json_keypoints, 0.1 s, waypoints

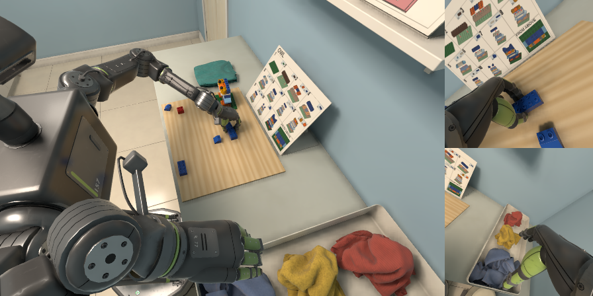R 370 -261 414, 0 0 -100, 100 0 0, 96, tips 15 -12 123, 21 106 124, 4 106 125, -13 107 122, -28 104 102. L 505 336 29, 0 -1 -100, -98 -19 0, 28, tips 15 -25 125, 24 -67 126, 6 -68 126, -9 -40 66, -21 -39 59. Base. Camera 377 -349 820, 7 59 -80, 99 -16 -3
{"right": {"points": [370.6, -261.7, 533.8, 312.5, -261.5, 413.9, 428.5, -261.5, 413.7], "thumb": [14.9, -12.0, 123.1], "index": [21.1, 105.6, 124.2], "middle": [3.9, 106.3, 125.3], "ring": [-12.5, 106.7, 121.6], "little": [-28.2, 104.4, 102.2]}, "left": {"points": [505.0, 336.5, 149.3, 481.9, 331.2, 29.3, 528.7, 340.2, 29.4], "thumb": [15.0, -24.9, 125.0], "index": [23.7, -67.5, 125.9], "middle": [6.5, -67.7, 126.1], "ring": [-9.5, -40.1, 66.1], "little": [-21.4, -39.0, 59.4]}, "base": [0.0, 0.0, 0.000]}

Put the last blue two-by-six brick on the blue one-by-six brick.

{"right": {"points": [370.6, -261.8, 533.8, 312.6, -261.6, 413.8, 428.6, -261.5, 413.8]}, "left": {"points": [505.3, 335.7, 149.1, 489.8, 332.8, 29.1, 520.6, 338.7, 29.1], "thumb": [17.3, -51.5, 115.8], "index": [22.4, -54.6, 122.1], "middle": [5.9, -57.1, 121.3], "ring": [-9.5, -40.1, 63.2], "little": [-20.8, -39.0, 57.4]}, "base": [0.2, -0.6, -0.001]}
